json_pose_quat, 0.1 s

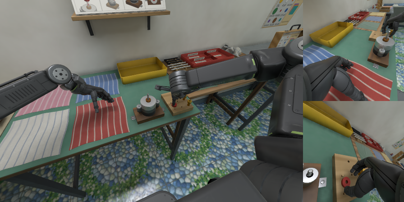R 472 -280 63, 0 0 -100, 75 -66 0, 37, tips 13 14 104, 20 64 105, 5 64 105, -8 34 56, -18 33 50. L 536 50 85, -52 -23 -83, -72 63 28, 81, tips 13 10 103, 18 -89 104, 3 -90 105, -11 -90 102, -24 -88 86. Base. Head -20 45. Camera 130 -28 467, 66 -24 -71, -34 -94 0
{"right": {"position": [0.472, -0.280, 0.063], "rotation": [0.001, 0.912, 0.410, 0.001], "gripper": 0.037, "thumb": [0.013, 0.014, 0.104], "index": [0.020, 0.064, 0.105], "middle": [0.005, 0.064, 0.105], "ring": [-0.008, 0.034, 0.056], "little": [-0.018, 0.033, 0.050]}, "left": {"position": [0.536, 0.050, 0.085], "rotation": [0.295, 0.427, -0.855, -0.014], "gripper": 0.081, "thumb": [0.013, 0.010, 0.103], "index": [0.018, -0.089, 0.104], "middle": [0.003, -0.090, 0.105], "ring": [-0.011, -0.090, 0.102], "little": [-0.024, -0.088, 0.086]}, "base": [0.000, 0.000, 0.000], "head": [-0.350, 0.784]}

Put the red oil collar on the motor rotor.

{"right": {"position": [0.472, -0.281, 0.049], "ring": [-0.008, 0.034, 0.055]}, "head": [-0.349, 0.783]}
